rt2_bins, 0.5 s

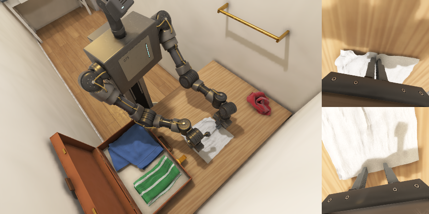R 583 -77 807, 1 5 -100, 98 -20 0, 45. L 620 131 795, -3 -17 -98, 98 -20 0, 6. Base. Camera 749 -359 1927, -41 28 -87, 74 66 -14

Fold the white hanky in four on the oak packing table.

0 128 128 128 128 128 128 150 128 128 128 128 129 128 253 128 128 128
